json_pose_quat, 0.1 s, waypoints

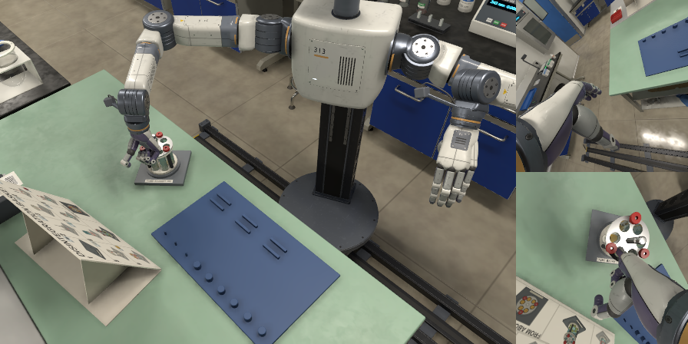R 543 -484 111, 69 -14 -71, -70 13 -71, 60, tips 15 17 107, 27 143 97, 5 41 64, -10 38 59, -21 38 54. L 448 330 258, 0 0 -100, -100 0 0, 96, tips 15 12 123, 21 -105 124, 4 -107 125, -13 -106 122, -28 -105 102. Base. Camera 1176 218 1008, -61 -29 -74, -37 93 -6
{"right": {"position": [0.543, -0.484, 0.111], "rotation": [0.241, -0.590, 0.711, -0.296], "gripper": 0.060, "thumb": [0.015, 0.017, 0.107], "index": [0.027, 0.143, 0.097], "middle": [0.005, 0.041, 0.064], "ring": [-0.010, 0.038, 0.059], "little": [-0.021, 0.038, 0.054]}, "left": {"position": [0.448, 0.330, 0.258], "rotation": [0.000, -0.707, 0.707, 0.001], "gripper": 0.096, "thumb": [0.015, 0.012, 0.123], "index": [0.021, -0.105, 0.124], "middle": [0.004, -0.107, 0.125], "ring": [-0.013, -0.106, 0.122], "little": [-0.028, -0.105, 0.102]}, "base": [0.000, 0.000, 0.000]}

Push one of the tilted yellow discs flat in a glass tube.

{"right": {"position": [0.543, -0.483, 0.106], "rotation": [0.244, -0.593, 0.709, -0.292], "gripper": 0.061, "thumb": [0.015, 0.016, 0.107], "index": [0.027, 0.144, 0.097], "little": [-0.021, 0.039, 0.055]}, "left": {"position": [0.448, 0.329, 0.257], "rotation": [-0.005, -0.708, 0.706, -0.003], "ring": [-0.013, -0.106, 0.121]}}
